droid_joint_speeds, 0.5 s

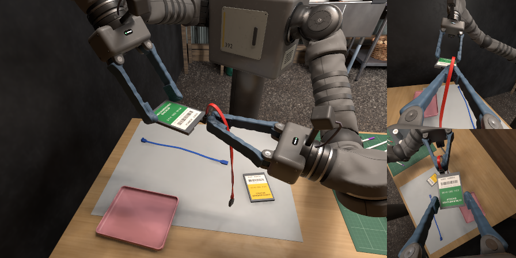R joints 101 -1 -73 45 -106 110 -84, 611 124 336, -9 49 -87, 98 18 0, 68. L joints 36 31 4 88 -92 100 -85, 576 229 320, 18 -98 7, -98 -18 0, 0. Camera 834 414 573, -56 -52 -65, -65 76 -4

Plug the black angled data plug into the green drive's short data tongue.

[0.00, 0.00, 0.00, 0.00, 0.00, 0.00, 0.00, 0.53, 0.01, -0.04, -0.03, 0.02, -0.02, -0.05, 0.04, 1.00]
